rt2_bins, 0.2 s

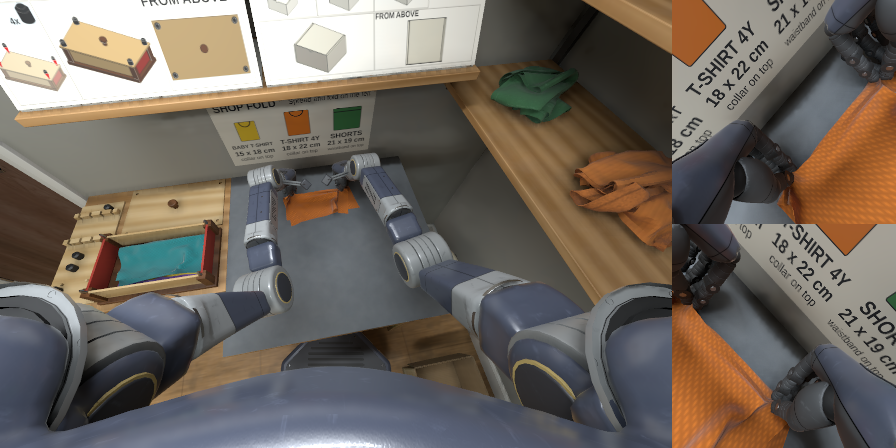R 658 -15 26, 0 1 -100, 91 42 0, 0, tips 15 38 125, 21 49 125, 7 49 126, -13 47 122, -27 49 109. L 631 159 24, 1 0 -100, -99 13 -1, 0, tips 14 -45 123, 22 -52 126, 5 -48 126, -13 -47 122, -27 -49 109. Base. Head 0 60. Camera 101 0 724, 50 0 -87, 0 -100 0

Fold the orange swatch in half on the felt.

0 128 128 128 128 128 128 255 128 128 128 128 128 128 128 128 128 128 128 128 128 128 128 128 127 123 128 122 128 255 128 128 128 128 128 128 128 128 128 128 128 128 128 128 128 128 128 128 128 128
